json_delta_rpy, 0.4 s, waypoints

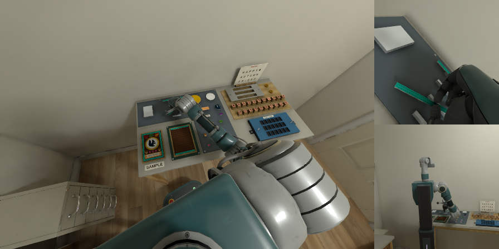R 556 -173 25, 9 1 -100, 99 8 9, 0, tips 17 35 106, 19 53 108, 7 44 67, -10 41 60, -21 40 54. Base. Head -28 60. Camera 111 -34 667, 44 -23 -87, -46 -89 0

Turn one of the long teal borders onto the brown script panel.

{"arm": {"position": {"x": -73.5, "y": 37.9, "z": -0.6}, "rotation": {"roll": 0.2, "pitch": 0.9, "yaw": 29.1}, "grip": 0.01, "thumb": {"thumb_x": 0.1, "thumb_y": 2.6, "thumb_z": -1.4}, "index": {"index_x": 0.0, "index_y": -2.8, "index_z": -1.4}, "middle": {"middle_x": -0.1, "middle_y": 0.0, "middle_z": -0.1}, "ring": {"ring_x": -0.1, "ring_y": 0.2, "ring_z": -0.2}, "little": {"little_x": -0.3, "little_y": 0.1, "little_z": 0.6}}, "base": {"forward": 0.0, "left": -0.1, "turn_left": 0.0}}
